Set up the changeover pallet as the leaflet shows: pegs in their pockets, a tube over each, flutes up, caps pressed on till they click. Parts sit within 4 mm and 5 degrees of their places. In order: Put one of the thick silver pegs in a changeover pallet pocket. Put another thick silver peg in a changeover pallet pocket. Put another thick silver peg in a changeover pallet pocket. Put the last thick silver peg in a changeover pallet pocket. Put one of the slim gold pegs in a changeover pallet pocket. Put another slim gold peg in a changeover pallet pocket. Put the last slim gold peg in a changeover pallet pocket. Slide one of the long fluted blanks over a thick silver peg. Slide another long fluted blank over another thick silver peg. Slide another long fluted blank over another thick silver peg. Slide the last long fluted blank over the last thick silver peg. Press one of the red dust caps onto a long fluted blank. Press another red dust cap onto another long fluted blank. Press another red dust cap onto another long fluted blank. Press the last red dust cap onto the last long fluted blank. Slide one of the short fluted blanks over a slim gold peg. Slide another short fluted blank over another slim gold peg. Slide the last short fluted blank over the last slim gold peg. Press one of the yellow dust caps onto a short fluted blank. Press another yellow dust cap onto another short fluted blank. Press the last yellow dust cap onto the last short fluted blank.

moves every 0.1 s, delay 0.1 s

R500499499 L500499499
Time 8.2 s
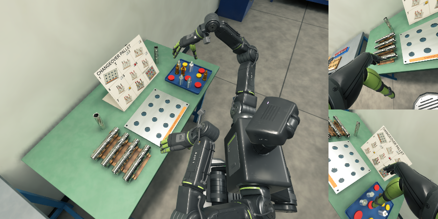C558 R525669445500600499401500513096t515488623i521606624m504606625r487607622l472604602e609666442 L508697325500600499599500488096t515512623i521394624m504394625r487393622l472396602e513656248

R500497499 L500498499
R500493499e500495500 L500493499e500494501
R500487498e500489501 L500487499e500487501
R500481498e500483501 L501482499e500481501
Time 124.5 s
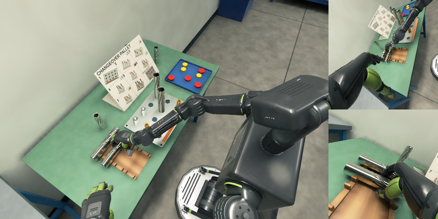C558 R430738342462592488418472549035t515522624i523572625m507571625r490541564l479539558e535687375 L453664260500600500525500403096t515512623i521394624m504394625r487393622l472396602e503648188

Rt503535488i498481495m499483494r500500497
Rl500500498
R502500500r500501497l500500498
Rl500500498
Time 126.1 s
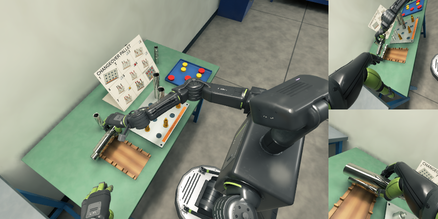C558 R431697350468595500415472545032t514522624i523570625m506569625r490543557l478542551e531663384 L453664260500600500526500403096t515512623i521394624m504394625r487393622l472396602e503648188

R501485528516499492500
R502491528516499492500
R503494527516498492500
R504493527516498492500
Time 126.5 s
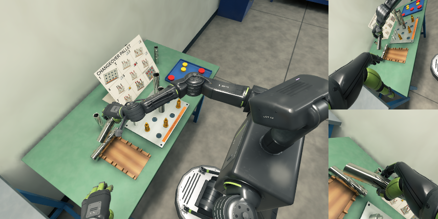C558 R431693363480595523411473536032t514522624i523570625m506569625r490543556l478542551e530656383 L453664260500600500525500403096t515512623i521394624m504394625r487393622l472396602e503648188

R506493525516499492500
R508493523516499492500
R510494523516499492500
R512494522516499492500
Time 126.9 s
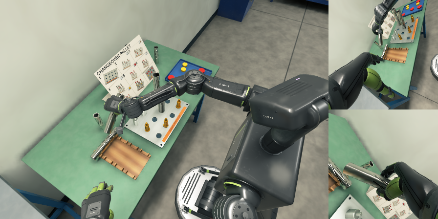C558 R434691375492588546407477528032t515522624i523570625m506569625r490543556l478542551e529652383 L453664260500600500525500403096t515512623i521394624m504394625r487393622l472396602e503648188

R515495521516498492500e501492504
R517494519516498492500e503489505
R519494519516499492500
R521496516516499492500
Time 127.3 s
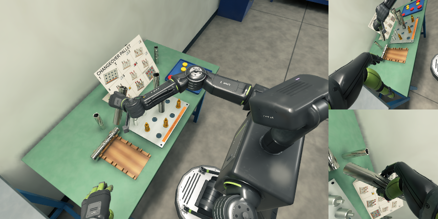C558 R441689384501575566404482521032t515522624i524570625m506569625r490543556l478542551e531649386 L453664260500600500525500403096t515512623i521394624m504394625r487393622l472396602e503648188

R524495516516499492500
R525496515516499492500
R526496515516499492500
R526496514516499491500
